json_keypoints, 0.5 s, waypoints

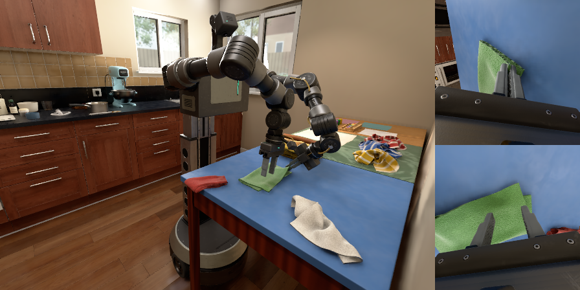R 489 -100 902, 0 -15 -99, 6 -99 15, 48. L 483 78 868, -66 -17 -74, 74 3 -67, 3. Base. Camera 905 -738 1266, -71 62 -33, 66 75 2
{"right": {"points": [488.8, -81.8, 1020.8, 487.3, -66.7, 897.0, 491.2, -133.9, 907.5]}, "left": {"points": [562.1, 98.5, 956.0, 491.7, 78.6, 860.2, 474.9, 77.9, 875.4]}, "base": [0.0, 0.0, 0.000]}

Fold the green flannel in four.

{"right": {"points": [511.0, -110.6, 994.2, 510.0, -89.8, 874.0, 512.5, -133.2, 874.4]}, "left": {"points": [562.3, 98.1, 955.8, 491.1, 78.3, 860.7, 475.4, 77.6, 875.0]}}
